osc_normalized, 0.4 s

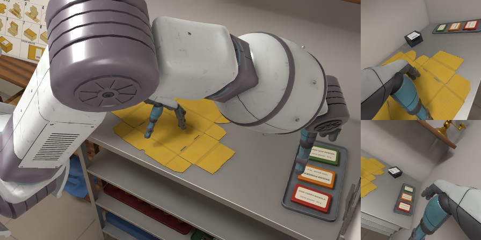R 569 -620 391, 0 0 -100, 100 0 0, 119, tips 21 -14 152, 30 130 154, 6 130 155. L 672 -58 61, -18 -10 -98, -92 37 14, 119, tips 22 14 152, 30 -130 154, 6 -131 155. Base. Camera -144 -808 1085, 58 48 -66, 63 -78 -2

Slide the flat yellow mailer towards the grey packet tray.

[0.000, 0.000, 0.000, 0.000, 0.000, 0.000, -1.00, 0.000, 0.000, 0.000, 0.000, 0.000, 0.000, 0.000, 0.000, 0.000, 0.047, -0.136, -0.042, 0.000, -0.023, 0.713, -1.00, 0.000, 0.000, 0.000, 0.000, 0.000, 0.000, 0.000, 0.000, 0.000, 0.000, 0.000, 0.000]
